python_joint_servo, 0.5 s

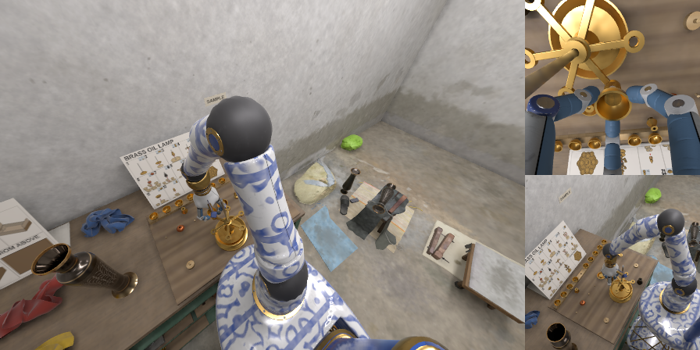R joints 6 19 14 124 -8 37 -39, 423 45 183, 0 0 -100, 60 80 0, 34, tips 0 -24 147, 22 13 146, -21 13 145. Torso joints 584. Base. Camera 3 104 826, 53 -40 -75, -60 -80 0
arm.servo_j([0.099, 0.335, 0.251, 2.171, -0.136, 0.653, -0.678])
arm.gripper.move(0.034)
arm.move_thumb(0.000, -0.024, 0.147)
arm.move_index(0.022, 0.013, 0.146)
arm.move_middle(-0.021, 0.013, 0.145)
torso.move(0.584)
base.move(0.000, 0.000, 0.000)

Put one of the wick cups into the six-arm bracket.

arm.servo_j([0.096, 0.378, 0.241, 2.178, -0.149, 0.608, -0.673])
arm.gripper.move(0.019)
arm.move_thumb(0.000, -0.015, 0.143)
arm.move_index(0.010, 0.005, 0.141)
arm.move_middle(-0.012, 0.007, 0.141)
